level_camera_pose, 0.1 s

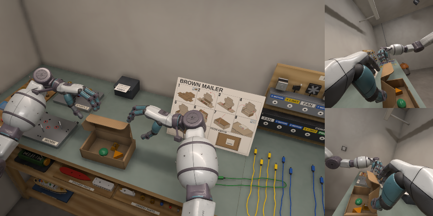R -79 803 751, -66 75 8, -61 -60 52, 71, tips 21 12 153, 30 104 154, 6 104 154. L -315 811 853, 52 75 -41, -82 57 0, 72, tips 21 -11 153, 30 -104 154, 6 -104 155. Base. Camera 1009, 2 68 74, 100 -3 0
R480701438434575508439440552071t500500500i500500500m500500500 L421703463552575459418557500072t500500500i500500500m500500500 B500500500

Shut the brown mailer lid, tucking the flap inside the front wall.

R480701438434575508439441552072
